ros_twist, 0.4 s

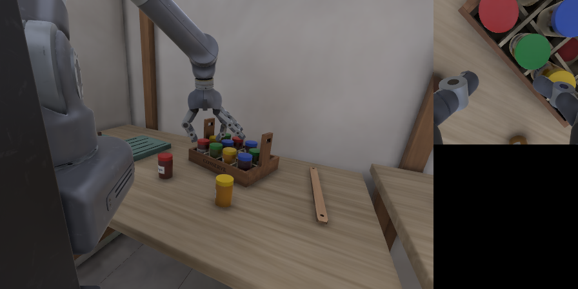R 509 -244 136, 17 -7 -98, -2 -100 7, 64, tips 0 -44 176, 30 125 157, 0 43 178, -30 124 157. Base. Camera -227 -222 364, 94 -8 -33, -7 -100 5

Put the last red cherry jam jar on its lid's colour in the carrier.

twist: {linear: {x: -0.088, y: 0.224, z: -0.021}, angular: {x: -0.01, y: 0.25, z: -0.01}}
gripper: {position: 0.064}
thumb: {thumb_x: 0.000, thumb_y: 0.000, thumb_z: 0.000}
index: {index_x: 0.000, index_y: 0.000, index_z: 0.000}
middle: {middle_x: 0.000, middle_y: 0.000, middle_z: 0.000}
ring: {ring_x: 0.000, ring_y: 0.000, ring_z: 0.000}
cmd_vel: {linear: {x: 0.000, y: 0.000}, angular: {z: 0.000}}
